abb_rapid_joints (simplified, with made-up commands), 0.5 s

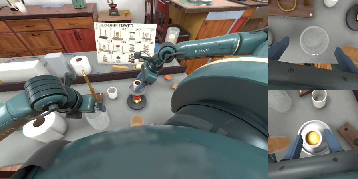R joints 19 95 -33 133 -88 47 -15, 355 -274 163, 31 41 -86, 80 -61 0, 52. L joints 67 17 -73 122 -122 99 55, 361 -25 175, 26 -20 -94, -63 -78 -1, 110. Torso joints 496. Base. Head -38 50. Camera 90 -47 539, 51 -39 -77, -61 -79 0
T_ROB_R: MoveAbsJ [19.3,95.0,-32.9,133.3,-88.0,46.9,-14.7], v10, fine, tool0;
T_ROB_R: g_MoveTo 52.5;
T_ROB_L: MoveAbsJ [66.8,17.1,-73.1,121.6,-121.8,99.1,55.1], v10, fine, tool0;
T_ROB_L: g_MoveTo 109.5;
Set_torso [496.0];
Set_base [0.0,0.0,0.0];
Set_head [-37.9,50.1];

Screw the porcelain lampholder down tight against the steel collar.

T_ROB_R: MoveAbsJ [19.3,95.0,-32.9,133.6,-88.9,47.0,-14.2], v10, fine, tool0;
T_ROB_R: g_MoveTo 78.0;
Set_base [0.0,-0.1,0.0];
Set_head [-37.8,50.0];
